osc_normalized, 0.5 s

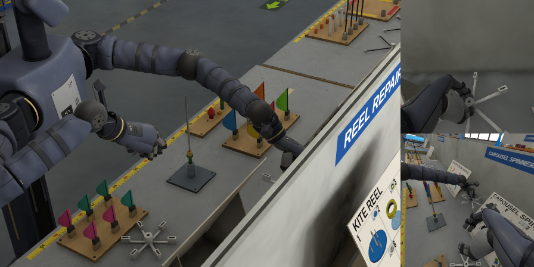R 418 -156 269, -17 38 -91, 91 42 0, 33, tips 15 23 124, 24 70 125, 6 70 125, -10 40 66, -21 39 59. L 769 49 80, 9 -33 -94, -97 -25 0, 14, tips 15 -30 124, 24 -60 126, 7 -59 125, -10 -41 57, -22 -42 51. Base. Camera 983 -1290 1139, -29 78 -55, 95 31 -5

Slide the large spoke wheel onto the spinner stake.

[0.000, 0.000, 0.000, 0.000, 0.000, 0.000, 0.31, 0.000, 0.000, 0.000, 0.000, 0.000, 0.000, 0.000, 0.000, 0.000, 0.000, 0.000, 0.000, 0.000, 0.000, 0.000, -0.283, 0.038, 0.488, 0.001, 0.003, -0.524, 1.00, -0.001, -0.013, -0.002, 0.002, 0.006, -0.005, -0.004, 0.004, -0.006, 0.002, -0.012, -0.003, 0.000, 0.000, 0.000, 0.000, 0.000, 0.000]
